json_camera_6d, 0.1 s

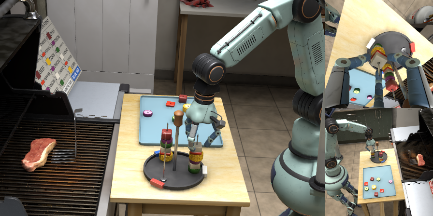R 108 108 1438, -10 88 47, -99 -6 -9, 47, tips 0 -31 146, 27 16 147, -28 16 147. Base. Camera 1832, 6 -88 -47
{"arm": {"position": [0.108, 0.108, 1.438], "rotation": [0.050, 0.480, -0.876, -0.994, -0.062, -0.091], "gripper": 0.047, "thumb": [0.000, -0.031, 0.146], "index": [0.027, 0.016, 0.147], "middle": [-0.028, 0.016, 0.147]}, "base": [0.000, 0.000, 0.000]}

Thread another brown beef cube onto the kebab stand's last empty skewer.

{"arm": {"position": [0.108, 0.101, 1.434], "rotation": [0.050, 0.480, -0.876, -0.994, -0.062, -0.091], "gripper": 0.048, "thumb": [0.000, -0.033, 0.146], "index": [0.028, 0.016, 0.147], "middle": [-0.029, 0.017, 0.147]}, "base": [0.000, 0.000, 0.000]}
